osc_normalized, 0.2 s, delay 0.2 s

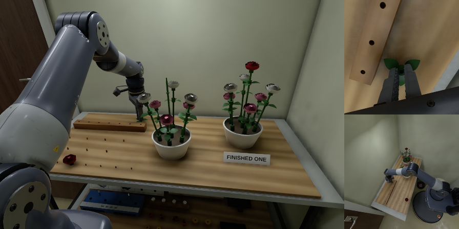R 668 -92 47, 1 0 -100, 87 50 1, 13. Base. Camera -108 -255 477, 88 1 -48, -1 -100 -4

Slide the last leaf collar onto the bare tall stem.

[-0.024, -0.014, 0.289, -0.002, -0.005, -0.055, 0.84, 0.000, 0.000, 0.000]
